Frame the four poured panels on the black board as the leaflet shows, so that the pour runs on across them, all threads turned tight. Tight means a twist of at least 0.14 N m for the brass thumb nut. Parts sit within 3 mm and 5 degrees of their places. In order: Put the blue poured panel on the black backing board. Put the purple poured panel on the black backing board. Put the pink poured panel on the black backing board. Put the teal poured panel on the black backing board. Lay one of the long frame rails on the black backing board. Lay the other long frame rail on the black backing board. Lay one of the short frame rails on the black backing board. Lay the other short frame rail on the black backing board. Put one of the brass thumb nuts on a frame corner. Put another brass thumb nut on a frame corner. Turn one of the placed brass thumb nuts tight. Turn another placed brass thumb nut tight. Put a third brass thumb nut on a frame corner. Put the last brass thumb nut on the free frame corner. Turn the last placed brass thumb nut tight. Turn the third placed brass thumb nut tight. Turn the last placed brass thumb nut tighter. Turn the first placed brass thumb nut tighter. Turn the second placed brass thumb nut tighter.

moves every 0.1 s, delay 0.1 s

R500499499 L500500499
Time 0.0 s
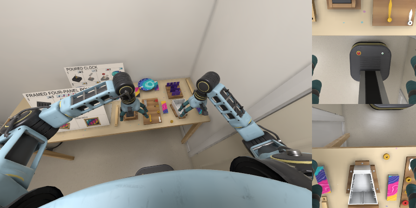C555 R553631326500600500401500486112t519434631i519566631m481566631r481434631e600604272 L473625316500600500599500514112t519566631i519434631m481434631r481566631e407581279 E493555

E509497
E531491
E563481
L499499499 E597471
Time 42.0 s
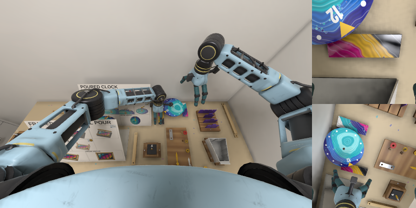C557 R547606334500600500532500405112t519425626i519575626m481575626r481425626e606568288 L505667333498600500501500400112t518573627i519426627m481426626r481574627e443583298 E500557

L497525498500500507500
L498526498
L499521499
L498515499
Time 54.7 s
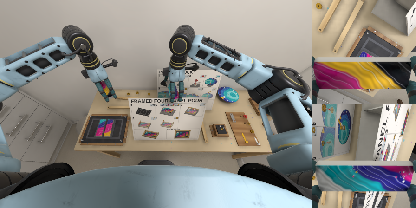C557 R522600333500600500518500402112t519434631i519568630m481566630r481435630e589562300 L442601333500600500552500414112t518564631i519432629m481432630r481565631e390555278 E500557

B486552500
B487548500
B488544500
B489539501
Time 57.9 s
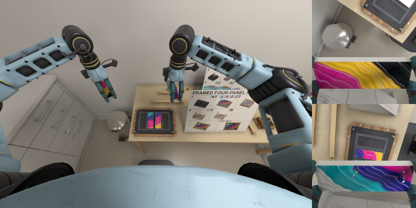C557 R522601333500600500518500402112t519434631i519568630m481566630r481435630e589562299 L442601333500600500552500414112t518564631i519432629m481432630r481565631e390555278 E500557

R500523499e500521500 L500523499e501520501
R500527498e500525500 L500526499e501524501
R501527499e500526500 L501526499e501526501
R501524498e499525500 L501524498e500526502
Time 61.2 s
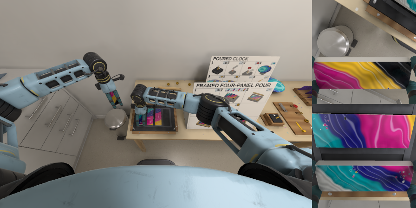C557 R479655324493600498502499400112t519434631i519567630m481566630r481435630e551586296 L442624338500600500549500413112t518565631i519432629m481432630r481565631e393562280 E500557

R501507500498500494500
R501505499499500496500
R501504499
R500502500
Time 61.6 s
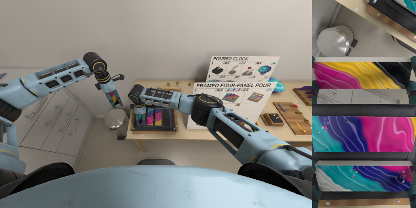C557 R480658325500600496502496400112t519434631i519567630m481566630r481435630e547586295 L443624338500600500549500413112t518565631i519432629m481432630r481565631e393562280 E500557

R499501501
R499500501
R499500500501500501500
R500500500501500503500
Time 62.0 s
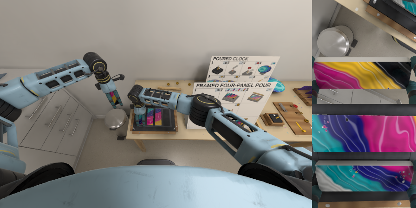C557 R479659325500600496502496400112t519434631i519568630m481566630r481435630e546586295 L442624338500600500549500413112t518565631i519432629m481432630r481565631e393562280 E500557

R502501499502500505500
R502502499502499507500
R503502499503499507500
R503502498
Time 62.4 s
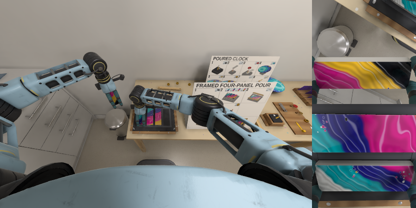C557 R479659325495600498502498400112t519434631i519568630m481566630r481435630e551588295 L442624338500600500549500413112t518565631i519432629m481432630r481565631e393563280 E500557

hold
hold
hold
hold
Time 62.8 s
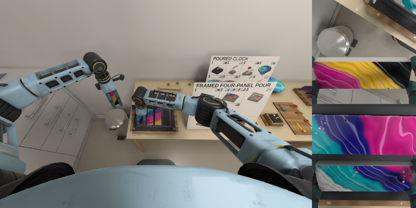C557 R479659325492600500502500400112t519434631i519568630m481566630r481435630e553588295 L442624338500600500549500413112t518565631i519432629m481432630r481565631e393563280 E500557

R502500498499500500500t500507503i500490504m500478505r500521505
Rt500502501i500497501m500493502r500507502
Rt500499500i500501500m500501500r500499500
R501501499t500497499i500503499m500503500r500497500
Rt500495497i500505497m500505498r500496499
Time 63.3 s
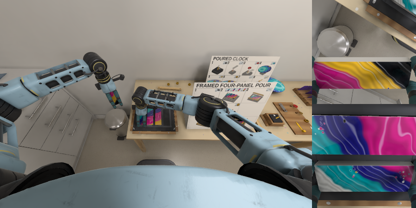C557 R479659325492600499502500400112t519432630i519570629m481568629r481432629e552588295 L442624338500600500549500413112t518565631i519432629m481432630r481565631e393563280 E500557

R501499499t500490494i500509495m500509495r500490495
R501489499500500499500t500491494i500505497m500507496r500493496
R502477499500500497500t500496497e499487507
R506462497501500494500t500501501m500501500
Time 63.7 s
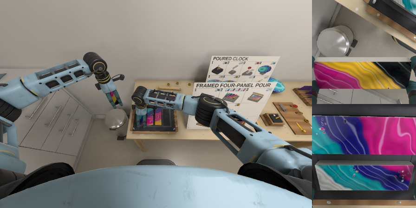C557 R479657325493600499502499400112t519422624i519576626m481575626r481425626e553587296 L442624338500600500549500413112t518565631i519432629m481432630r481565631e393562280 E500557

R513453496501501493500r500501500 L503500498500501500500
R531453491500504495500t500502501i500499500m500499500r500501500 L511503496500502500500
R549457487499506497500 L523508494500505500500
R562461485499507499500 L542515491500508500500
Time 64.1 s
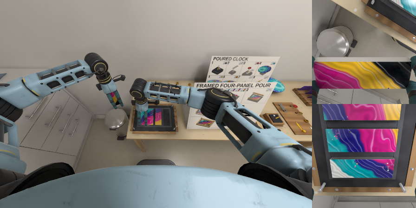C557 R488641323499600501499501400112t519425626i519575626m481575626r481425626e563581300 L446626337500600500547500412112t518565631i519432629m481432630r481565631e394563281 E500557

R567462484499507499500 L557520489500511501500
R568463483499507499500 L567525487500512501500
R567464483499507499500 L571527485500513500500
R567464483499507499500 L572527485501514499500
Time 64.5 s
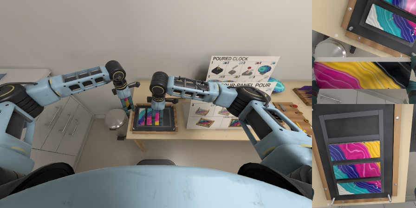C557 R513627317499600501489501401112t519425626i519575626m481575626r481425626e585577297 L469635333499600499532500405112t518565631i519432629m481432630r481565631e405568290 E500557

R567463483498508499500 L572527485501514499500
R566464483498507499500e556478471 L573527485501514500500
R562466483498507499500e552475468 L572527485500514500500
R554470485499506499500e541479469 L571527485500514500500
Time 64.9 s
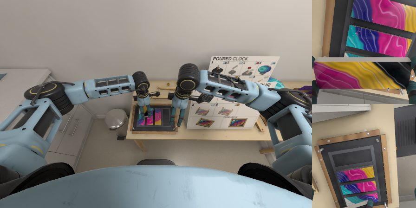C557 R535615312499600501481500402112t519425626i519575626m481575626r481425626e605570287 L494645329498600499516500401112t518565631i519432629m481432630r481565631e423575298 E500557

R545474488499505499500e533483471 L568526485501513499500
R533481491499504498500 L560523487501512499500
R522487493 L549518489501510499500
R511493496 L535513492501507499500
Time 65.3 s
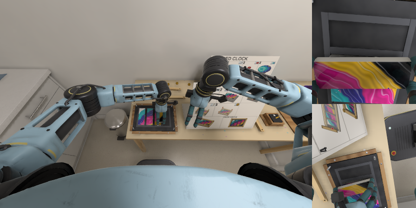C557 R546609309500600501476500403112t519425626i519575626m481575626r481425626e615565279 L513652325498600499503499400112t518565631i519432629m481432630r481565631e443580299 E500557

L523509495501505499500
L512505497
hold
hold
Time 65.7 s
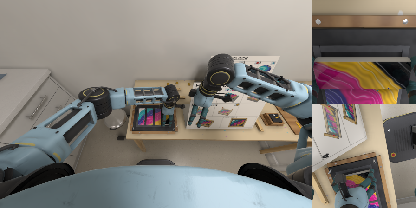C557 R547608309500600500476500403112t519425626i519575626m481575626r481425626e616564278 L519655324499600500499500400112t518565631i519432629m481432630r481565631e450581298 E500557

hold
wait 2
L498499500
R498499499 L497499500
hold
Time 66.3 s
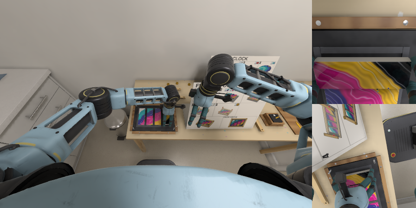C557 R547608309500600500476500403112t519425626i519575626m481575626r481425626e615564278 L519655324499600500499500400112t518565631i519432629m481432630r481565631e450581298 E500557

hold
hold
hold
L499503499499500497500
L499507500498500494500
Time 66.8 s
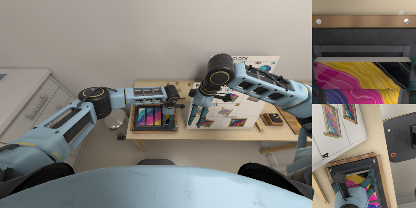C557 R547608309500600500476500403112t519425626i519575626m481575626r481425626e615564278 L519655324501600499499499400112t518565631i519432629m481432630r481565631e449581298 E500557

L498508500497500493500
L498507500498500493500
L498506499
L499505498
